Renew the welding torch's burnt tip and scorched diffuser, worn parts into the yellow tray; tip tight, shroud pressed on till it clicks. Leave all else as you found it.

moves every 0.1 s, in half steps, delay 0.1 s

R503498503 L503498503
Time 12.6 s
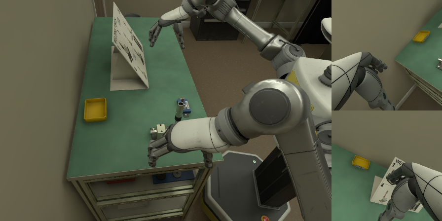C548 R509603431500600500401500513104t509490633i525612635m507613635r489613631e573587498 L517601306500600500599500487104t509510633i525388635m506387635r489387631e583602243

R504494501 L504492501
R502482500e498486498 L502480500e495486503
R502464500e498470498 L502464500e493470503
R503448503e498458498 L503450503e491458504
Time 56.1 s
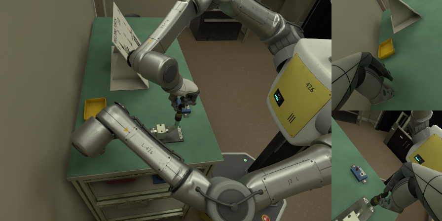C548 R522628372499600501590500544004t516536635i517566636m507547580r489543571e543549423 L454653343500600500546500411017t515468634i526435635m507435635r489453560e544617288

R505498504498544499500t501505500i499500500 Lt495483495
R504500502498514499500t500504499i500496499 Lt495483495
Rt501509497i501492497m500500498r500500498 Lt495483495
R502500501498474499500t501513495i502488496m500500496r500500497 Lt495483495
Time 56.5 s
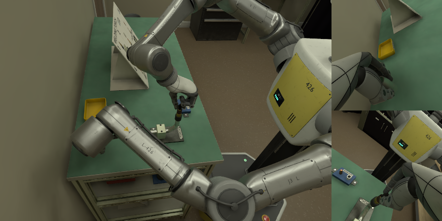C548 R523628373500600500599500515000t516538635i517563636m507547579r489543570e542549431 L454653343500600500546500411017t515468634i526435635m507435635r489453560e544617288

R500498500500424500500t501512496r500500497 Lt495483495
R501498498500390500500t501513496i502488496m500500497r500500497e508500430 Lt495483495
R502498496502378501500t501512496m500500497r500500497 Lt496483495
R503498499502376501500t501511497m500500497r500500497 Lt496483495
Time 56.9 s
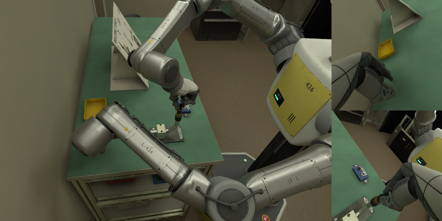C548 R522628372500600499568500573000t517540634i517563636m507547575r489543566e544547420 L454653343500600500546500411017t515468634i526435635m507435635r489453560e544617289

R504498502502376501500t500511497m500500497r500501497e526466470 Lt496483495
R504498502501376503500t500511497m500500497r500501497 Lt496483495
R504498502501376503500t500511496m500500497r500501497 Lt496483495
R504498502500376500500t500511496m500500497r500501498e522458531 Lt496483495
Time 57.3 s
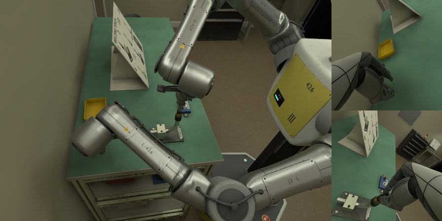C548 R522628372500600500486500599000t517540634i517563636m507547571r489545562e549539419 L454653343500600500546500411017t515468634i526435635m507435635r489453560e544617289

R504498502500374500500t500511496m500501497 Lt496483495
R504498502499376502500t500511497r500502499 Lt496483495
R503498503499376502500t500511497e508480588 Lt496483495
R501498503500376500500t500511497 Lt496483495
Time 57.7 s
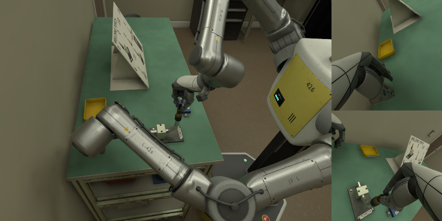C548 R522628372500600500414500551000t517539634i517562636m507548568r489547561e553532432 L454653343500600500546500411017t515468634i526435635m507435635r489453560e544617289

R499498502500376500500t500512496e501510622 Lt496483495
R498498504499402502500t500506498i501494498 Lt496483495
R498498504497446501500t500501500i500501500 Lt496483495
Rt500501500 Lt496483495
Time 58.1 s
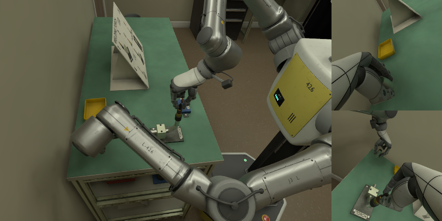C548 R522628373500600501401500486002t516537635i517562635m507548568r489547560e553534451 L454653343500600500546500411017t515468634i526435635m507435635r489453560e544617289

Rt500501499i500502500 Lt496483495
Rt500501499 Lt496483495
Rt500500499i499502500 Lt496483495
Rt500498499i499504500 Lt497483495
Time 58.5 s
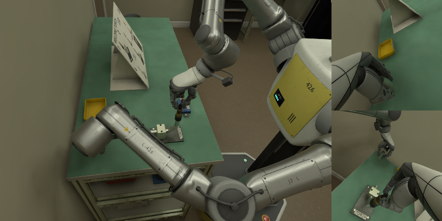C548 R522628373500600500401500485005t516535635i517564635m507548568r489547560e553534452 L454653343500600500546500411017t515468634i526435635m507435635r489453560e544617289

Lt497483495
Rt500498500 Lt497483495
R504498500500522500500m500500501r500500501 Lt497483495
R506498500500564500500t500500501m500501504r500498505e497486429 Lt497483495
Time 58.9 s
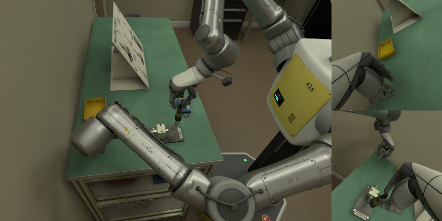C548 R522628373500600500400500491009t516533634i517567635m507548568r489547561e553534451 L454653343500600500546500411017t515468634i526435635m507435635r489453560e544617289

R509498499500596500500t500501500m499500505r500499506 Lt497483495
R507498499502608501500m499499508r500499506 Lt497483495
R503500499502610501500r500499505e493512399 Lt497483495m500506498
R502500501502610501500m500500502r500498504 Lt497483495
